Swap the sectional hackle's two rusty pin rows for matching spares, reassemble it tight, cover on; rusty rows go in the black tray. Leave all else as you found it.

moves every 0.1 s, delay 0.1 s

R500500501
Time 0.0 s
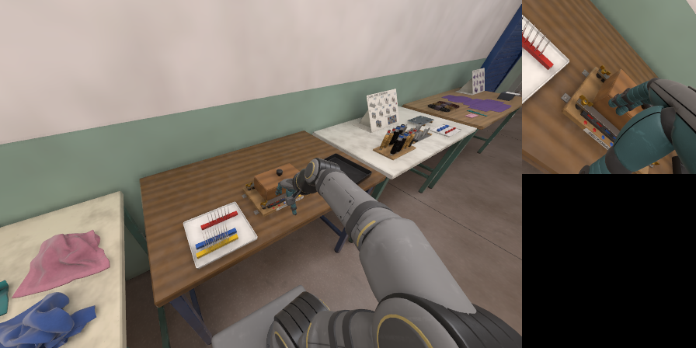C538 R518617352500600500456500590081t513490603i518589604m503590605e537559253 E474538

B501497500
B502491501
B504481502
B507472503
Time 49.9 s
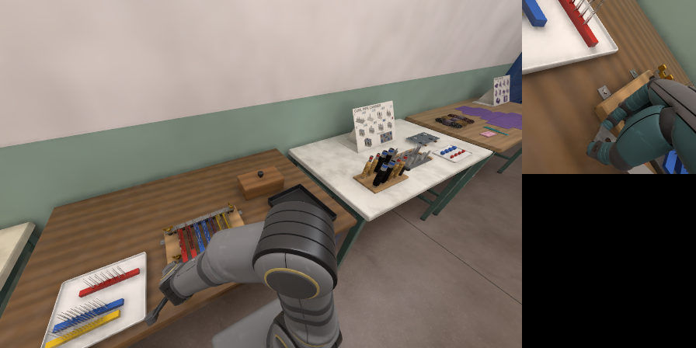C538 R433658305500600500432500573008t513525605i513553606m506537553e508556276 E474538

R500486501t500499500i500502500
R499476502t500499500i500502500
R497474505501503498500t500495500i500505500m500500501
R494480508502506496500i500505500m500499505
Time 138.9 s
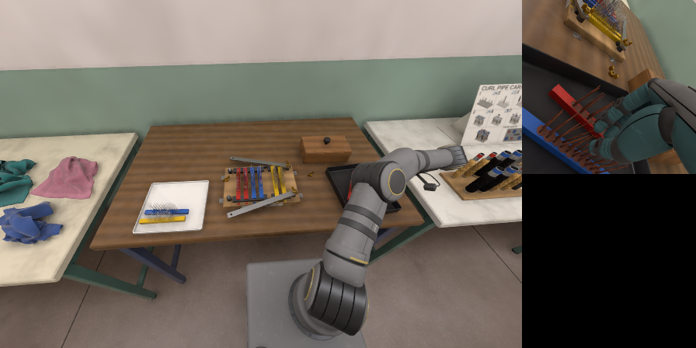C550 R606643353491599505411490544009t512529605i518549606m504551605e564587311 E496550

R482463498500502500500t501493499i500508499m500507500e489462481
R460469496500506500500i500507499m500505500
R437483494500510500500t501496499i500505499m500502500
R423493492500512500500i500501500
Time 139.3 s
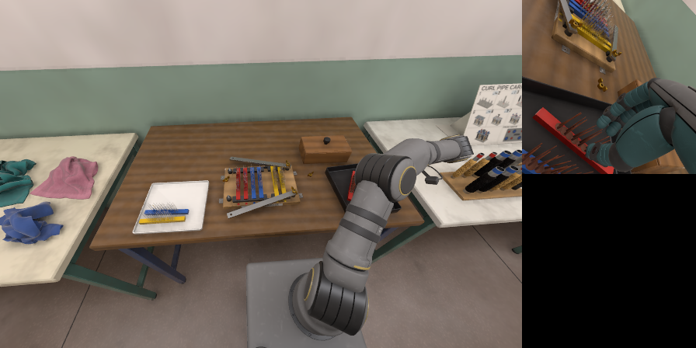C550 R595632352492599506413490549021t513523604i518556605m504557605e555572304 E496550

R418497490500513500500
R417499489499513501500
R417499489499513501500
R417500489499512501500
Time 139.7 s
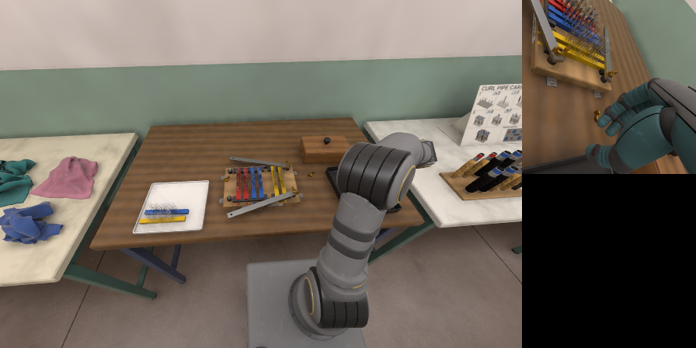C550 R567632349493600507422490562020t513523604i518556605m504556605e538555286 E496550

R417499490500512500500
R417499491500513500500
R418498491500513500500
R419498491500513501500
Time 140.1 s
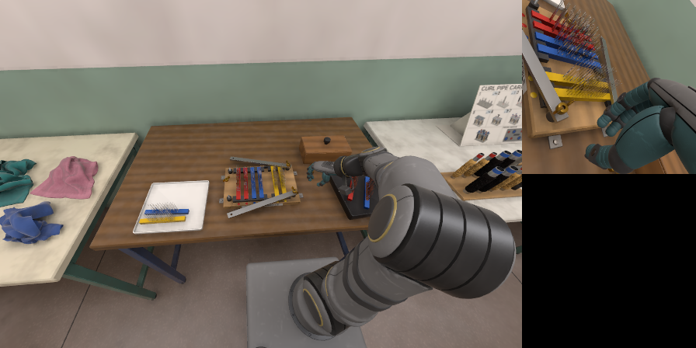C550 R538632345494600507433491573020t513523604i518556605m504556605e542550259 E496550

R419498492500513501500
R419498492500513501500
R420498492500513500500
R422498492500513500500
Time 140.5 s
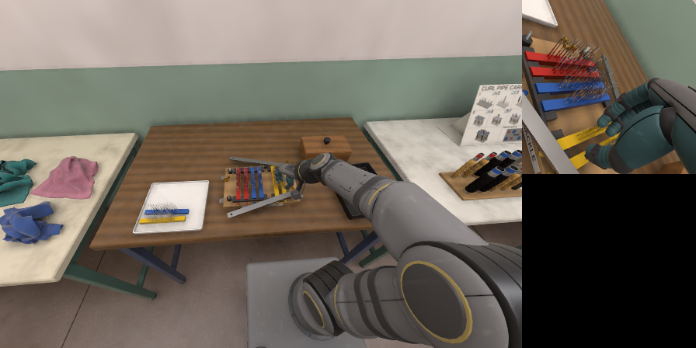C550 R510631342496600508444491583020t513523604i518556605m504556605e542550251 E496550

R424498492500513501500
R425498492500512501500e470499505
R426499492500512502500e470500509
R427500491500511501500e474500517
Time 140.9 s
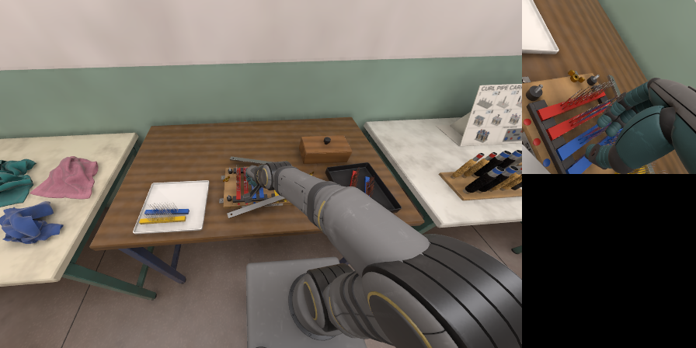C550 R485631339498600508457491590020t513523604i518556605m504556605e532550252 E496550

R428501491500511501500e481499531
R430501491500510500500e498500558
R432496493501510502500e510507583
R432493496502511503500
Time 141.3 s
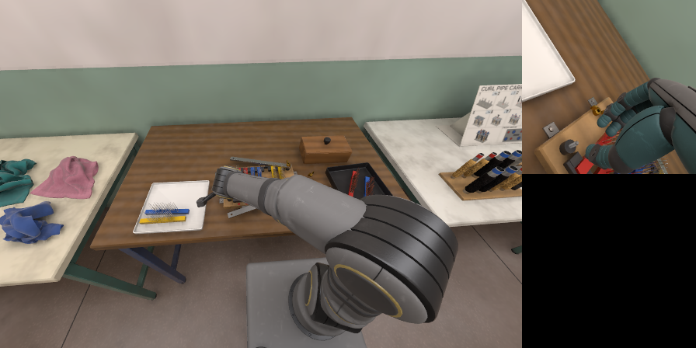C550 R461632336500600507469493595020t513523604i518556605m504556605e529550269 E496550

R428493496502512504500
R423498494501513502500
R420501492501513500500
R420501491501513500500
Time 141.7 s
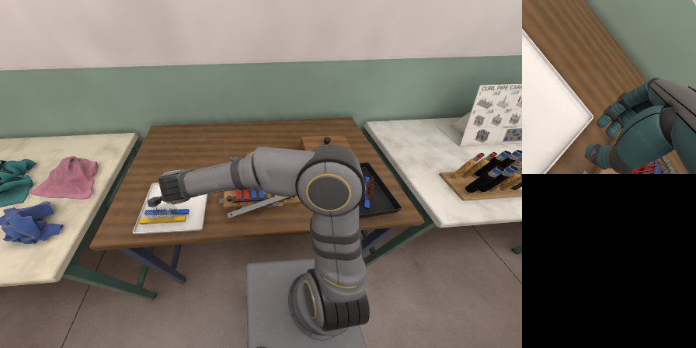C550 R435629334498600509483491598020t513523604i518556605m504556605e517562293 E496550

R425501491500512500500
R434503491500511500500
R454512494500507500500
R475520496
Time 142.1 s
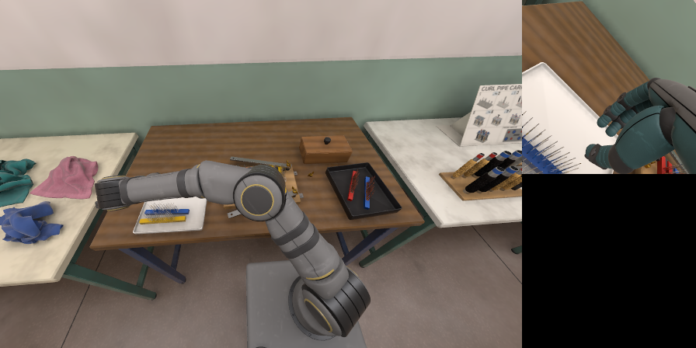C550 R412631331500600508497492600020t513523604i518556605m504556605e493578294 E496550

R491518499
hold
hold
hold
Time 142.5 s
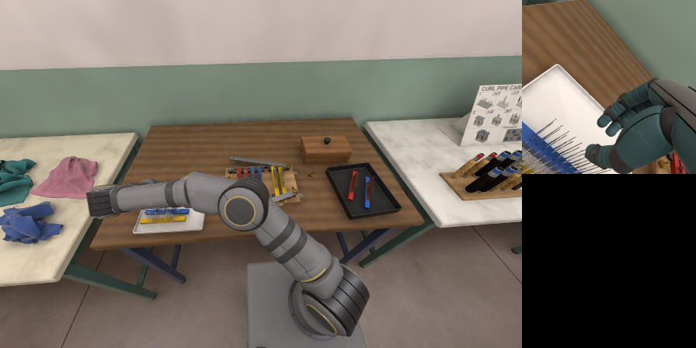C550 R409636331500600509497491600020t513523604i518556605m504556605e490581294 E496550

R501499501
hold
R497499501500501500500
R493499501
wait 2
